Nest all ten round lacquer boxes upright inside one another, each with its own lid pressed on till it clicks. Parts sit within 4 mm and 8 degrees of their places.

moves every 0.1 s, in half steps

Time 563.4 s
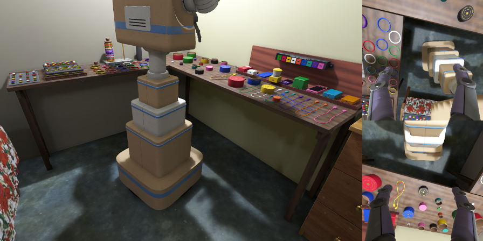C529 R511538585500600500425500566126t500426646i500574647e545448547 L461531619500600500575500434126t500575646i500426647e417451647

R499498497 L499498497
R499496497
R500488496e509510508 Le505498503
R502480497e516512512 L500498496e509494505
R501474498e513504513 Le512490507
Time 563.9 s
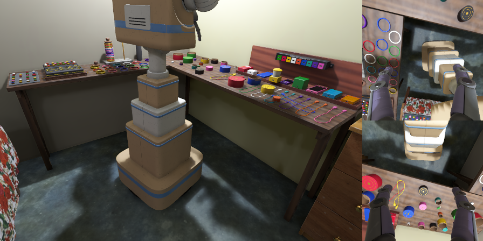C529 R511536585500600500425500566126t500426646i500574647e547449548 L461531619500600500575500434126t500575646i500426647e417450647

R499470497e508496510 Le511490509
R499464497e506490509 Le513488510
R500460496e506486509 Le515488509
R500462496e505484508 Le515488509
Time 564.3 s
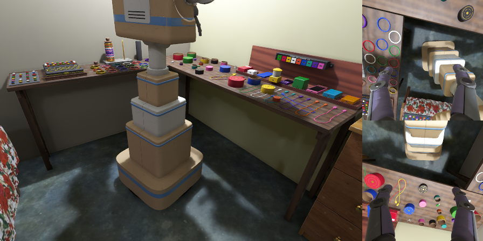C529 R511529585500600500425500566126t500426646i500574647e549447550 L461531619500600499575500434126t500575646i500426647e420447649

R499464497e503486507 Le514488508
R499464497e503486507 Le512490507
R500470496e501488505 Le509492505
R500476496e501486503 L499496497e507494504
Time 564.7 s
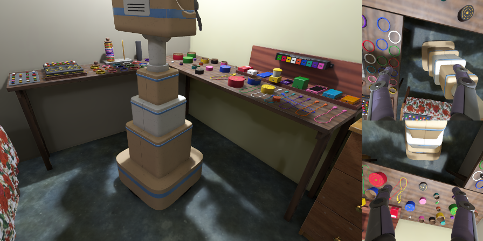C529 R511522585500600500425500566126t500426646i500574647e550443551 L461531619500600499575500434126t500575646i500426647e423444650

R499486497
R499492497
hold
R500496496
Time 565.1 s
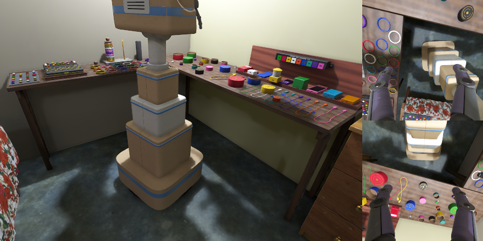C529 R511520585500600500425500566126t500426646i500574647e550442551 L461531619500600499575500434126t500575646i500426647e423444651

hold
hold
R509498489 L502502504500492500500t500495500i500506500
R520500482e521490485 L503508514500484500500t500488500i500512500e497500501
R537502471e534478471 L506518525502472501500t500488500i500512500e496494500
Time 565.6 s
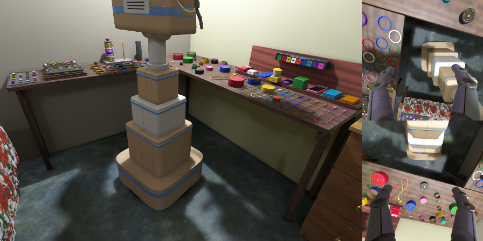C529 R513520583500600500425500566126t500426646i500574647e552441550 L461532621500600499579500439120t500569646i500432647e423444651

R551502458e545470457 L510526537501460498500t500490500i500511500e497498498
R565504446e552464441 L514534546501448498500t500493500i500511500e494516506
R574504440e553464432 L513538552501442498500t500495500i500511500e495532511
R576504436e557480429 L512542557500438500500t500495500i500511500e497536512
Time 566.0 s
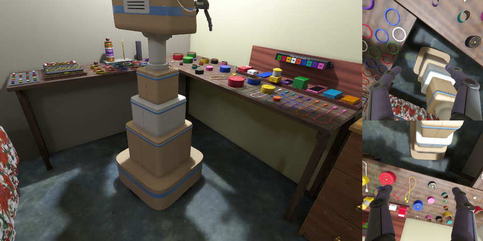C529 R527522573500600500425500566126t500426646i500574647e563434537 L464540631500600499596500472095t500557646i500446647e421447652

R578504437500500500500e561498430 L512542557502438501500t500494500i500511500
R578506437e558508428 L513542555503440499500t500493500i500511500e503544511
R579506436e554510423 L514542553503440499500t500492500i500511500
R578506437 L513542555501440498500t500492500i500512500
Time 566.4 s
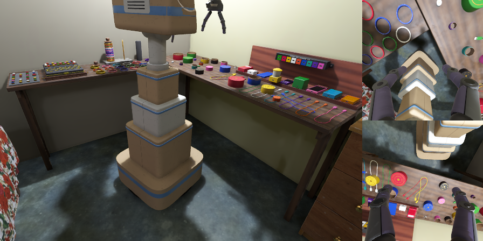C529 R544523559500600501425499566126t500426646i500574647e576434520 L467551644500600499598501519074t500549646i500459647e421455654

R580506438 L515542556501438498500t500492500i500512500
R581506437e529502414 L514542558501436498500t500492500i500512500
R579506436e520500414 L515540556501438498500t500492500i500507500
R571504440e517510422 L512540554497442493500t500489500i500506500
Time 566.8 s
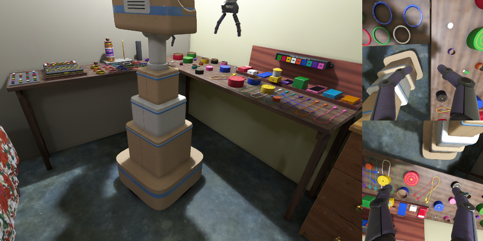C529 R562525546499600501425499566126t500426646i500574647e584436500 L471560657500600499579501561051t500539646i500472647e424463655

R568504445 L511542556491442488500t500488500i500504500
R555502456 L510540557490442485500t500488500
R542502465 L511540556492440483500t500493498i500513496
R529500475 L512540554494442482500t500496500i500501500
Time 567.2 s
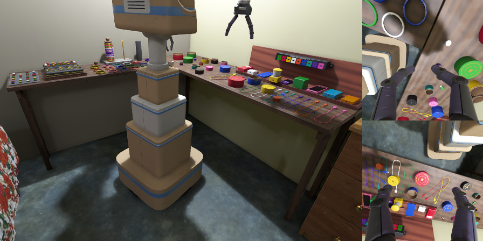C529 R574527536499600500425499566126t500426646i500574647e586440486 L474570670511599494544500590032t500526646i500478646e422472655

R519500484 L509542555497442482500
R508498491 L510540553498442480500
L511540551501442479500
L510540548503442480500i500499500
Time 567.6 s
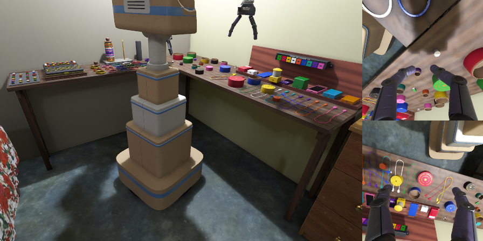C529 R577527534500600500425500566126t500426646i500574647e587441484 L476580682526597500501500600031t500524646i500477647e420482654

L511540544503446480500
R498498499 L509536536503454483500
L508528526505464489500
L505518515505476491500
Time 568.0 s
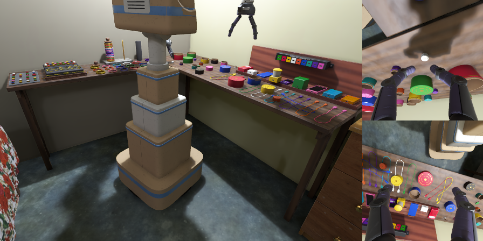C529 R577527534500600500425500566126t500426646i500574647e587441484 L478588691534593512466500594031t500524646i500476647e419491652

L502512504503484495500
L501504498502492497500
hold
hold
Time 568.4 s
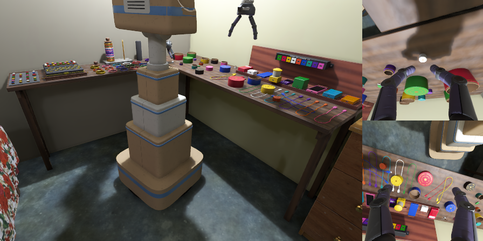C529 R577527534500600500425500566126t500426646i500574647e587441484 L479590692536592516460500591031t500524646i500476647e418493652

hold
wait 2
R498494496 L498494496
hold
hold
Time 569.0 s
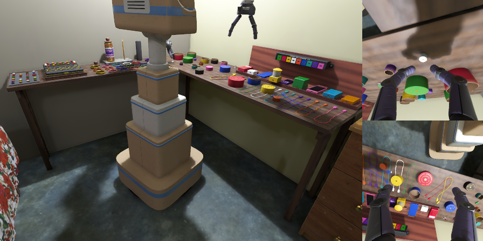C529 R577526534500600500425500566126t500426646i500574647e587441484 L479590692536592516460500592031t500524646i500476647e418493652

R498498499
hold
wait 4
L498504499
L497514501
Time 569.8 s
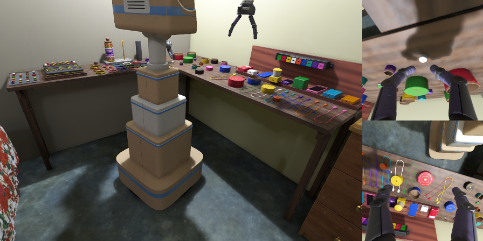C529 R577526534500600500425500566126t500426646i500574647e587441484 L479591692536592516460500592031t500524646i500476647e418493652

L496518500
L497518498
L497518498
L497516498
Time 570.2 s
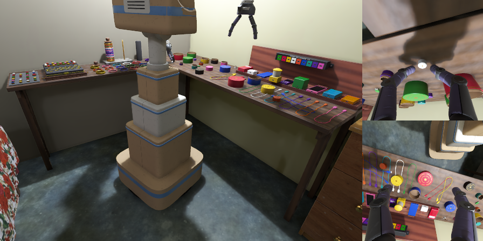C529 R577526534500600500425500566126t500426646i500574647e587441484 L478596692536592516460500592031t500524646i500476647e420496650

L499514497
L499508497
L498502499
hold
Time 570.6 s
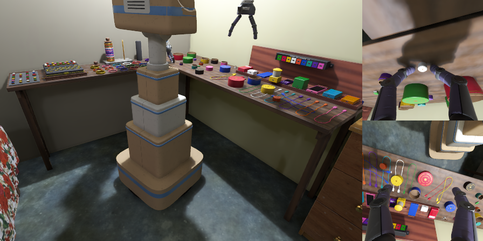C529 R577526534500600500425500566126t500426646i500574647e587441484 L478598692536592516460500592031t500524646i500476647e422498649

hold
Lt500494500i500505500
hold
Lt500494500i500505500
Lt500494500i500505500
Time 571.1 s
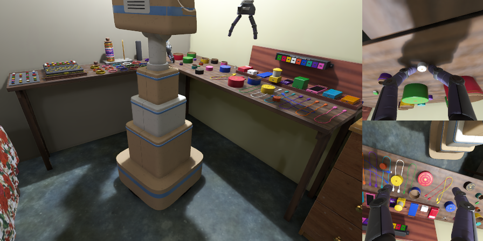C529 R577526534500600500425500566126t500426646i500574647e587441484 L478598693536592516460499591023t500520647i500480647e422498649

Lt500494500i500505500
Lt500493499i500505500
Lt500497499i500502499
Lt500497498i500504498
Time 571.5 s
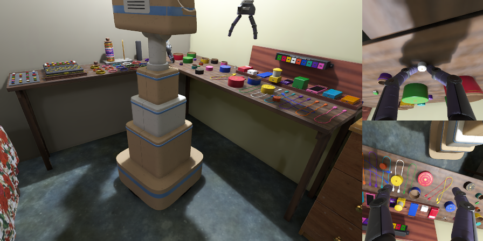C529 R577526534500600500425500566126t500426646i500574647e587441484 L478598693536592516460499591017t500517647i500483647e422498649

hold
hold
Li500503499
L497488493
L494478491500496500500
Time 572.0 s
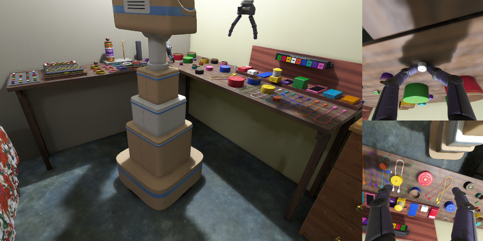C529 R577526534500600500425500566126t500426646i500574647e587441484 L478596692536592516459499591017t500516646i500483646e421498650

L482462487500488500500
L472450476498482499500
L465440469498476499500e436460513
L463436468500474500500e441460509
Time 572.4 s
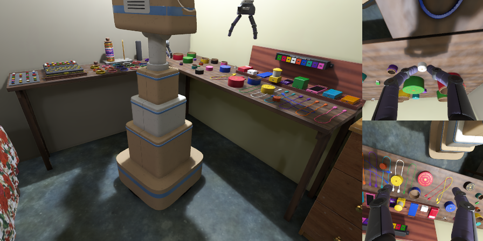C529 R577526534500600500425500566126t500426646i500574647e587441484 L472586687533592521446500584017t500516646i500483646e409491652

L468446471500478500500e456470504
L474456477500480500500
L482470484499486502500
L488480488497492501500
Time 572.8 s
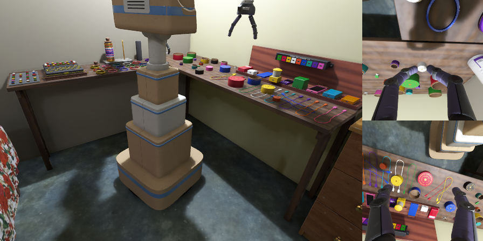C529 R577526534500600500425500566126t500426646i500574647e587441484 L467577683529592526435499576017t500516646i500483646e400485653

L494488494
L499494497500500500500
hold
L499498497
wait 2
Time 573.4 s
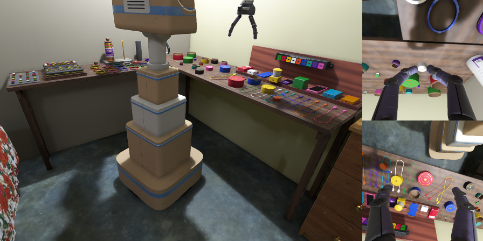C529 R577526534500600500425500566126t500426646i500574647e587441484 L467577683529592525435500576017t500516646i500483646e399485653

L498498499
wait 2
L499498497
B501501494
B503502485
L498498499 B504502475
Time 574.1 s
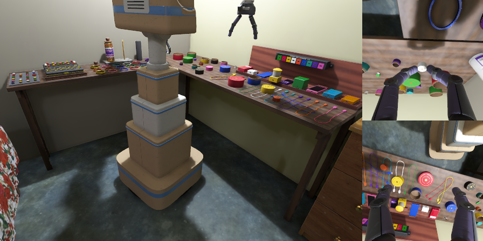C529 R577526532500600500426500568126t500426646i500574647e586441482 L470577683530592525437500577017t500516646i500483646e402485655

B506503465
B508505454
B509505446
B511506439
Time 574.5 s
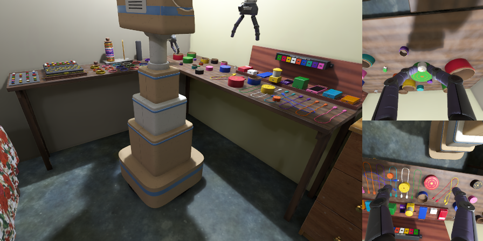C529 R577526521500600500436500577126t500426646i500574647e579441470 L491577685533592520448500585017t500516646i500483646e420485665

B512506432
B512507428
B513507425
B514507423
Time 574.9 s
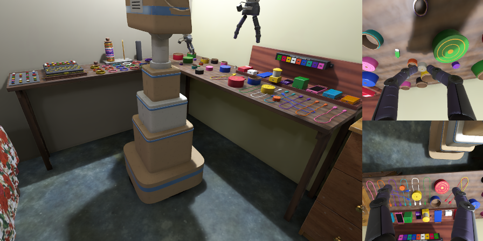C529 R573526502500600500454500589126t500426646i500574647e564441452 L525577681537592513467500594017t500516646i500483646e451485677

B514507421
B513507422
B513507427
B512507429
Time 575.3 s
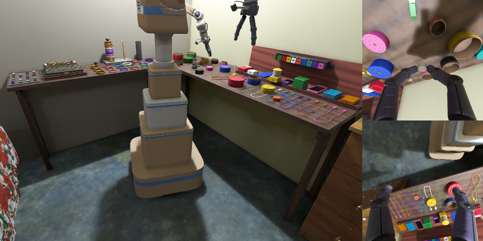C529 R565526483500600500476500597126t500426646i500574647e544441437 L560577668539592504491500600017t500516646i500483646e488485683

B511506437
B510506442
B508505451
B507504460
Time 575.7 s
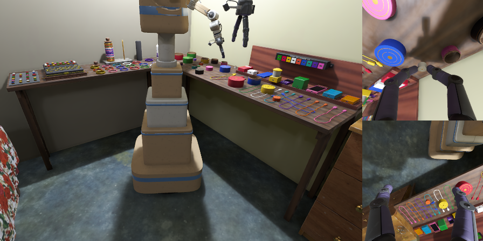C529 R556526471500600500494500600126t500426646i500574647e527441429 L584577654539592497508500600017t500516646i500483646e515485681

B505503470
B503502481
B502501490
hold
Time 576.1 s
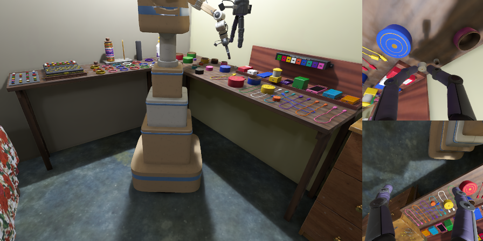C529 R552526467500600500500500600126t500426646i500574647e520441427 L592577648538592495515500599017t500516646i500483646e525485679

hold
hold
L507500504500498500500
L515506509500494500500
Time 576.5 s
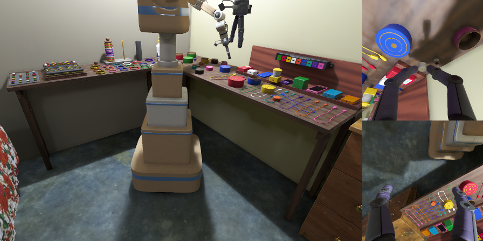C529 R552526467500600500500500600126t500426646i500574647e520441427 L592577648538592495514500599017t500516646i500483646e525485679

L530512516500488500500
L542518523500482500500
L549524527501480498500
L552526529501478498500
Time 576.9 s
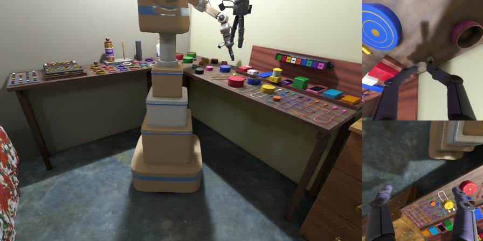C529 R552526467500600500500500600126t500426646i500574647e521441427 L601582653539592499502500600017t500516646i500483646e531489673

L545524525501480498500
L534522521501484498500
L521518512501490498500
L510512506500494500500
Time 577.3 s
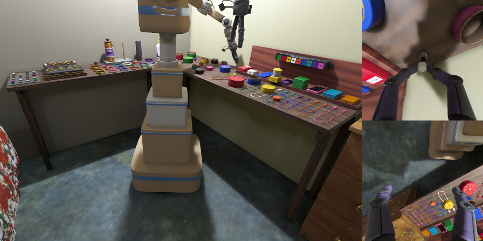C529 R552526467500600500500500600126t500426646i500574647e520441427 L610588658539592504490500600017t500516646i500483646e536493665

L502506501500496500500
hold
hold
L497496501
hold
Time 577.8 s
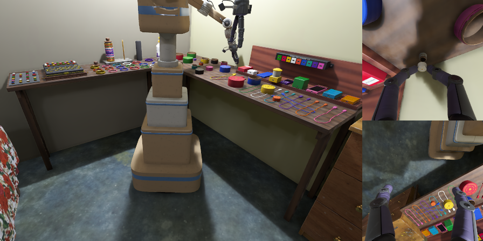C529 R552526467500600500500500600126t500426646i500574647e520441427 L610589659538592504488500599017t500516646i500483646e537494663

hold
L498496499
hold
L498496499
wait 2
Lt500494499i500509497
Lt500489497i500516494
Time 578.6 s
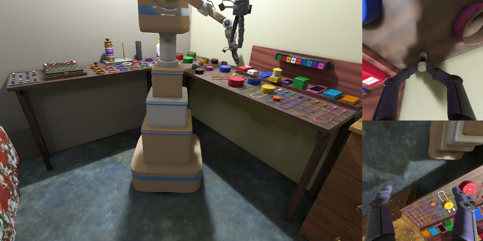C529 R552526467500600500500500600126t500426646i500574647e520441427 L610589658538592505488500599016t500516646i500483646e537494663

Lt500485494i500523490
hold
Lt500487494i500519492
Lt500488495i500515493
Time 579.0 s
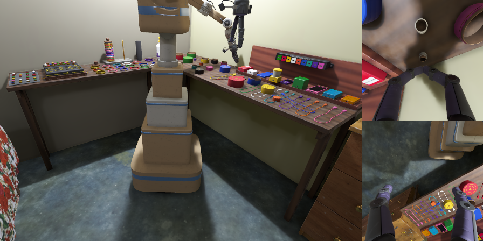C529 R552526467500600500500500600126t500426646i500574647e520441427 L610589658538592504488500599000t500507643i500496642e537494663

Lt500503503i500495505
Lt500497500i500503500
Lt500503502i500495503
Lt500509501i500490502
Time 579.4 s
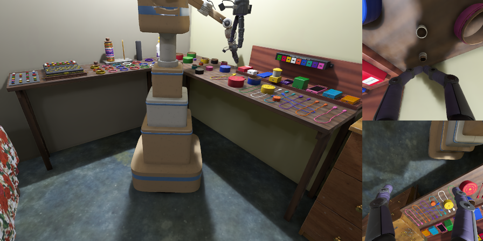C529 R552526467500600500500500600126t500426646i500574647e520441427 L610589658538592505488500599000t500509645i500493645e537494663

L497494501503506502500t500518501i500481502
L498490499509512505500t500515500
L497488498515518509500
L492488498519526514500
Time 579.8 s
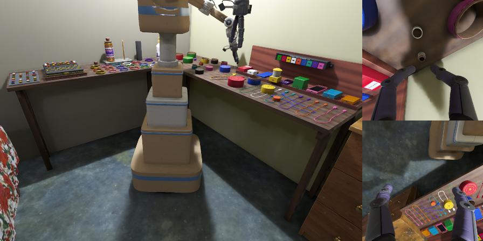C529 R552526467500600500500500600126t500426646i500574647e520441427 L610588658534594508500491600033t500525646i500476647e539493661

L490488497525534517500
L486488496528538519500
L483490497530540520500
L483494497529540522500
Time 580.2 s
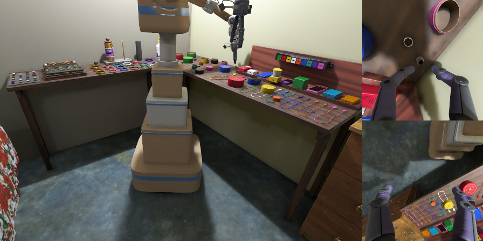C529 R552526467500600500500500600126t500426646i500574647e521441427 L607586658524595519531474591034t500526646i500475647e544490654

L484494495529540522500
L483496494530540520500
L481496496530540520500
L481498496530538520500
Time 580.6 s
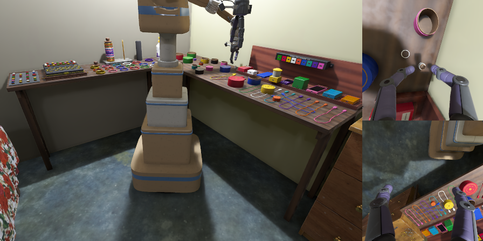C529 R552526467500600500500500600126t500426646i500574647e520441427 L604586657517593534562463570034t500526646i500475647e548489644

L481498496530540520500
L480498495530540520500
L480500495530540520500
L481502496530540520500
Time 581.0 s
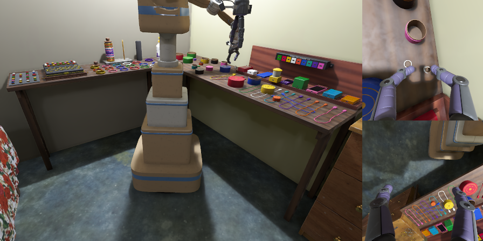C529 R552526467500600500500500600126t500426646i500574647e520441427 L601587657516586549585463538034t500526646i500475647e550491636

L480502497530540520500
L480502497530540520500e494524471
L479504496530540520500e491530476
L480506497528538519500e490530478
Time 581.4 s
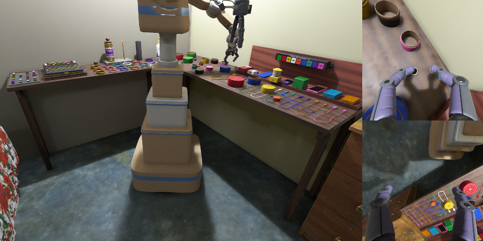C529 R552526467500600500500500600126t500426646i500574647e520441427 L597588656520576562596473502034t500526646i500475647e549495630

L483508497528540519500e490530478
L484510500528538519500e489530479
L486510501526534518500e488530481
L489508498523530516500e488526486
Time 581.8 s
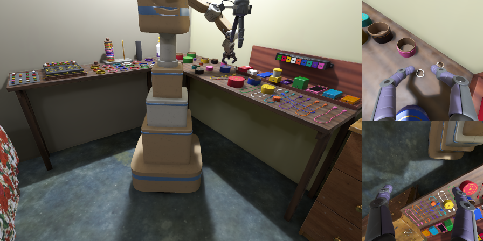C529 R552526467500600500500500600126t500426646i500574647e520441427 L595590656528566570595490471034t500526646i500475647e547501626

L493506500518526513500e489520491
L493508500513520510500
L496506502509512505500
L496506502505508503500
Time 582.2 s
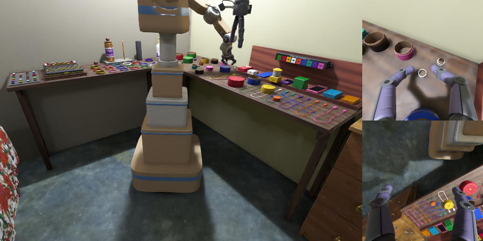C529 R552526467500600500500500600126t500426646i500574647e521441427 L595592656533562571591500458034t500526646i500475647e545504625

L497502501
hold
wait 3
L496496502
L495496504
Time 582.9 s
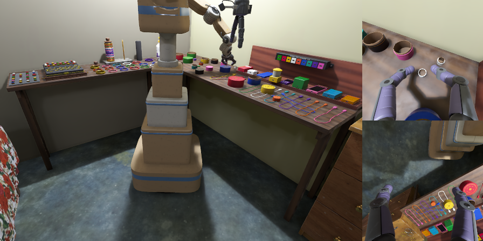C529 R552526467500600500500500600126t500426646i500574647e521441427 L594592656533562571591500458034t500526646i500475647e545505625

hold
hold
hold
L497498501
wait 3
L497510501
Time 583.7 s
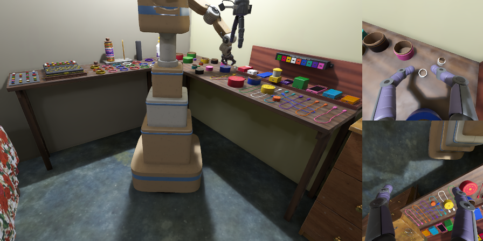C529 R552526467500600500500500600126t500426646i500574647e521441427 L594592656533562571591500458034t500526646i500475647e545505625

L496520502
L496522502
L497518501
L497512501e489518491
